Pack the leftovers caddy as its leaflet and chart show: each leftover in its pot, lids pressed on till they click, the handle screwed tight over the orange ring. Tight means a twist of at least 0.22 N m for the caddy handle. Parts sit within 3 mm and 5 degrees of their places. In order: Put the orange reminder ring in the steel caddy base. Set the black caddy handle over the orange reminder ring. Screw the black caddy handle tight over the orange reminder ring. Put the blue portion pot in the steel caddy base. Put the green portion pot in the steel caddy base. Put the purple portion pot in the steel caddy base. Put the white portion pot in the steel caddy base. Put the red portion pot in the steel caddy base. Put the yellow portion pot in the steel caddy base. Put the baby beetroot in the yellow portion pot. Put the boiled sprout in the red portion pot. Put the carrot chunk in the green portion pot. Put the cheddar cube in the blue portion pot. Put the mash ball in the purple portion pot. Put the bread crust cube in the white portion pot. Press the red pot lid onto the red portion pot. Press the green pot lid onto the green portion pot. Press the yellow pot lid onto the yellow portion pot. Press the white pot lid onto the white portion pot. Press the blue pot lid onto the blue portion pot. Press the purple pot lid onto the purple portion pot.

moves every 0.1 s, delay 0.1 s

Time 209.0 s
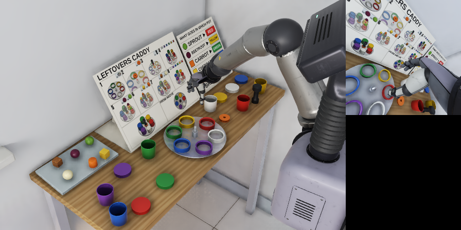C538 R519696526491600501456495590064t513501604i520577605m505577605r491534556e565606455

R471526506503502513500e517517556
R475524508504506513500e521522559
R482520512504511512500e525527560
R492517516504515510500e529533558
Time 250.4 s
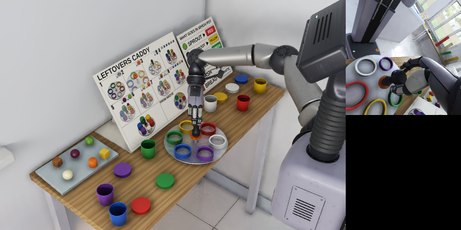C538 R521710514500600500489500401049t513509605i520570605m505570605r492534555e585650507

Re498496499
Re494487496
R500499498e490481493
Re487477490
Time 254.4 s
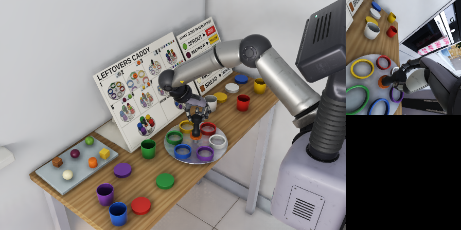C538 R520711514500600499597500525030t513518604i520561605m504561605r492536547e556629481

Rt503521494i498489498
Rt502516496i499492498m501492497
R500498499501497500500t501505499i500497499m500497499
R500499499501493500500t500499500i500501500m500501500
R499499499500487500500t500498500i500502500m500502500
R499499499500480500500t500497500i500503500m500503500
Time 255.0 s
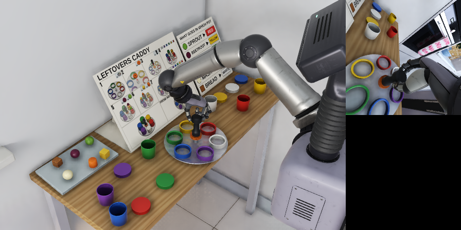C538 R520711514501600500596499529034t513517604i520563605m504563605r492536547e556628481

R499499499500463500500t500496500i500503500m500504500
R500499498500447501500t500491500i500508500m500509500r500499504
R500499497500436500500i500505500m501506500r500498505e527470493
R500499497500433500500t500495500m501502500r500498506
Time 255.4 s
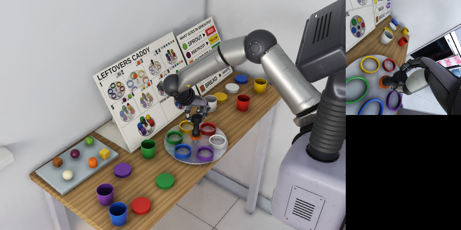C538 R520711515500600500578500562043t513512604i520567605m504568606r492536548e560623480

R501499497500432500500t500499500r500499504
R500499497500432500500r500500503
R501499497500432500500r500500502
R501499497500432500500
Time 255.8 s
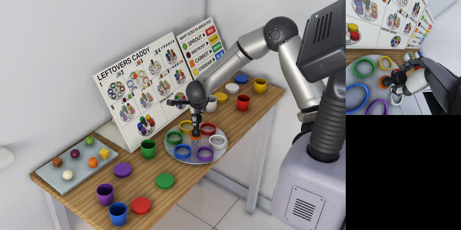C538 R520711514500600500497500600050t513508604i520570605m505571606r492534554e576613481

R501499497500432500500r500500501
R501500497500432500500
R501500498500432500500
R501499499500432501500
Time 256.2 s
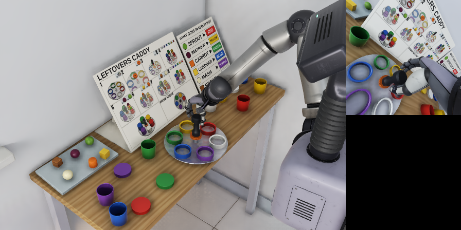C538 R520711513501600500432500573050t513508604i520570605m505570606r492534555e587613485

R500498500500431501500
R501498499499431500500
R502499499499431499500e478519513
R503500500499432499500
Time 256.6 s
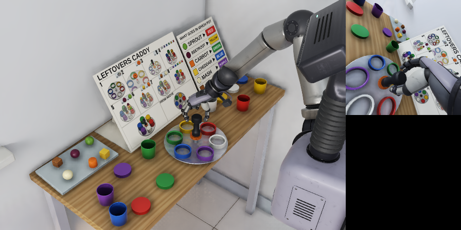C538 R520710513500600501401500488050t513508604i520570605m505570606r492534555e581615485

R502500500500432499500e475531519
R501500500500432500500
R501499500499432500500
R500499500499436499500e467534508
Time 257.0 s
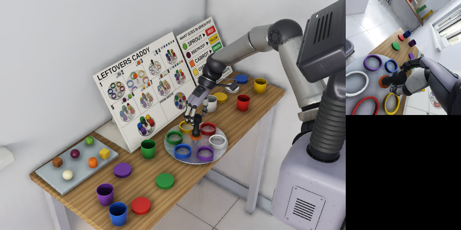C538 R521711514500600501434501425050t513508604i520570605m505570606r492534555e575623490

R501499500499456499500
R500499498500477499500
R500499498500494500500
hold
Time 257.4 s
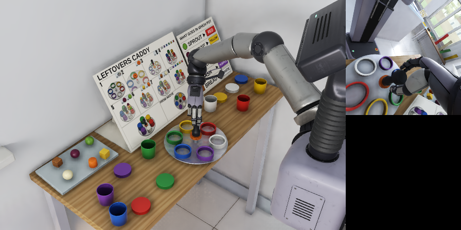C538 R521711514500600500489500401050t513508604i520570605m505570606r492534555e566632492

hold
hold
R500499498500500500500e509503507
Re518507514
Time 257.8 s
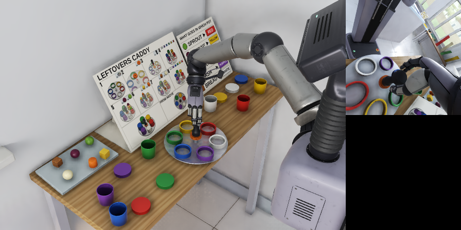C538 R521711514500600500488500401050t513508604i520570605m505570606r492534555e567632493

Re524511519
Re525514519
Re524517519
Re523520518
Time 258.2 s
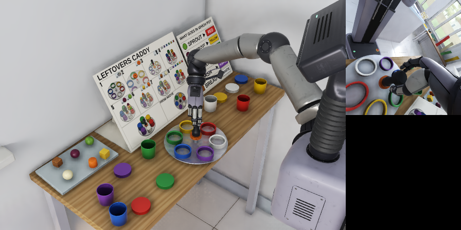C538 R521711514500600500488500401050t513508604i520570605m505570606r492534555e575636499

Re521521516
Re519522514
Re517524513
Re515526512
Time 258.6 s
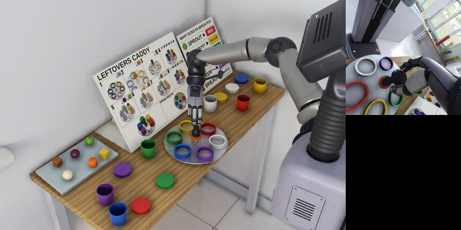C538 R521711514500600500488500401050t513508604i520570605m505570606r492534555e581642503

Re513525510
Re511527509
Re509525507
Re507521505
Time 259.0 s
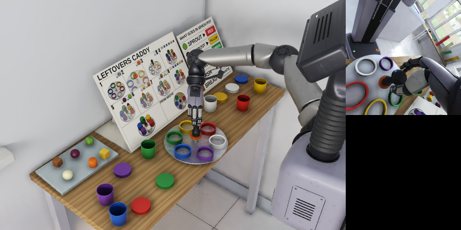C538 R521711514500600500488500401050t513508604i520570605m505570606r492534555e585651507

hold
R500499499
hold
hold
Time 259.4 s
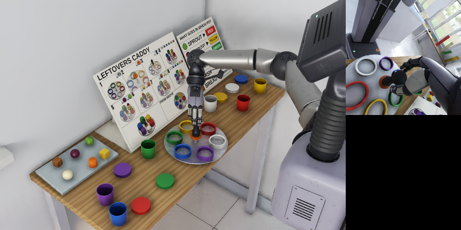C538 R521711514500600500488500401050t513508604i520570605m505570606r492534555e587656508

R500499499500503500500t500507500i500493500m500493500
R500499499500507500500t500512500i500488500m500488500
R500499498500513500500t500512500i500488500m500488500
R500499498500520500500t500509500i500494500m500494500
R500499498501537500500t500504499i499497499m500496498
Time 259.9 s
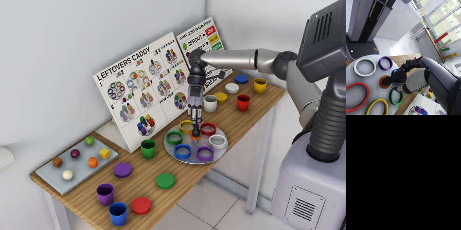C538 R521711514500600500481500402033t513516605i520561606m505563606r492534555e589656509

R500500498501553500500t502518495i498492498m499491496r500500498
R500500498500564501500t503529490i498486496m499485494e557504499
R500499498500567501500t503532488i498483495m499483493r500500497
R499499498500564501500t503532488i498482495m500481493
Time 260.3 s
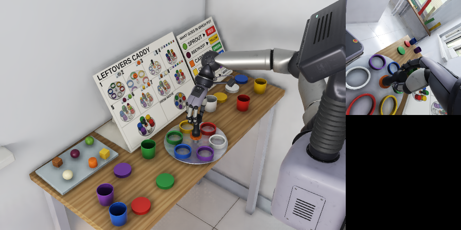C538 R521711514501600501433502426031t513518604i520560605m505562605r492534554e603655509

R499499498500560501500r500500498
R499499498500556501500r500500498
R499499498500555501500r500500498e513502497
R499499498500555501500
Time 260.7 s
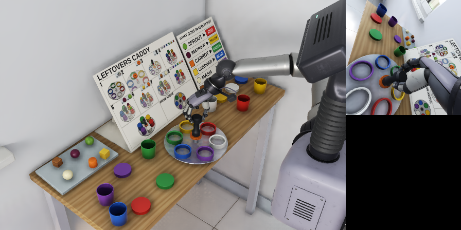C538 R521711513501600500400501491030t512519604i521560605m506562605r492534551e616656507

R499499499501558501500t505532488r500500498
R499499499501561500500
R499499500501564500500
R499499500501567500500t506532488r500501498e450477502
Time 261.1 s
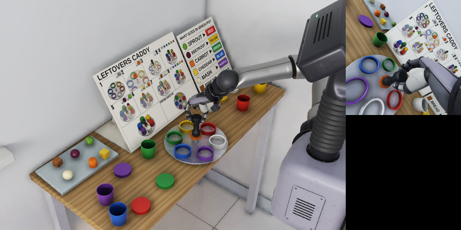C538 R520711513501600499423501564030t511519604i521559605m506562605r492534549e611652508

R499499500501569500500
R499499500501569499500
R499499500501569499500e437487492
R500499500501569499500t505532487r500501499
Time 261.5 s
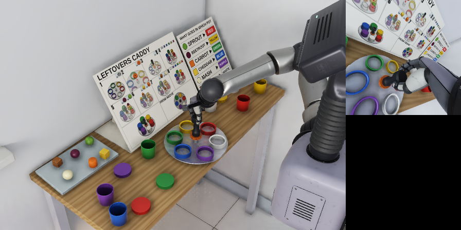C538 R520711514499600499494501600030t513518604i521559605m506562605r492535547e591645506

R500499499501569499500
R501499499501569499500e448488480
R501499499500569499500e450481474
R502499499500568499500e455481472
